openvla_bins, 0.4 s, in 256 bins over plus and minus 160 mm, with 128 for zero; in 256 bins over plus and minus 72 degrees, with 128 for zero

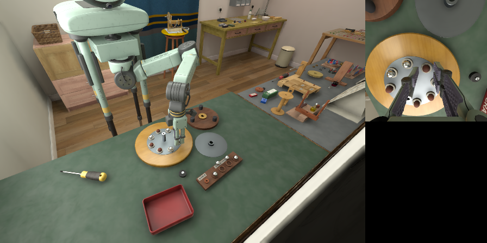R -24 75 758, -2 74 67, 39 62 -68, 34. Base. Camera 619, 2 -74 -67

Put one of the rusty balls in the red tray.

128 134 134 128 128 128 73 128 128 128
